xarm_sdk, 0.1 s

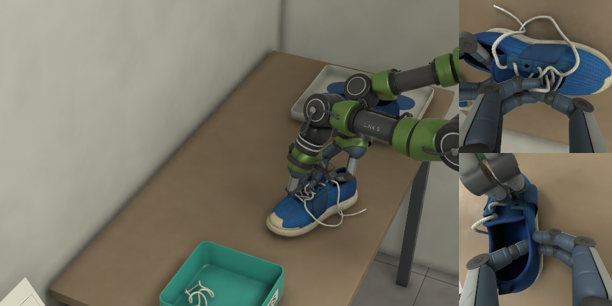R 486 15 54, 36 55 -75, 82 -57 -1, 1, tips 0 -11 128, 12 5 130, -12 9 132. L 508 92 79, 6 -32 -94, 35 89 -28, 0, tips 0 0 127, 12 -2 130, -12 -1 129. Base. Camera 23 1438 1213, 37 -72 -59, -89 -45 -1
right.set_servo_cartesian([485.6, 15.2, 53.9, -178.9, -41.3, 54.8])
right.set_gripper_position(5)
right.move_thumb(0.0, -11.0, 127.9)
right.move_index(11.5, 4.8, 129.8)
right.move_middle(-11.5, 8.7, 131.8)
left.set_servo_cartesian([507.5, 91.8, 79.1, -163.4, 9.6, 161.3])
left.set_gripper_position(0)
left.move_thumb(0.0, 0.5, 127.2)
left.move_index(11.5, -2.4, 129.8)
left.move_middle(-11.5, -1.3, 128.9)
base.move(0.0, 0.0, 0.0)

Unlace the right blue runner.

right.set_servo_cartesian([482.5, 13.9, 48.0, -180.3, -42.0, 56.2])
right.set_gripper_position(0)
right.move_thumb(0.0, 4.1, 117.6)
right.move_index(11.5, -5.2, 122.5)
right.move_middle(-11.5, -6.3, 122.2)
left.set_servo_cartesian([508.3, 94.0, 84.4, -163.5, 9.6, 161.3])
left.move_thumb(0.0, -11.8, 117.0)
left.move_index(11.5, 9.8, 121.5)
left.move_middle(-11.5, 9.7, 122.1)
base.move(0.1, -0.1, 0.0)
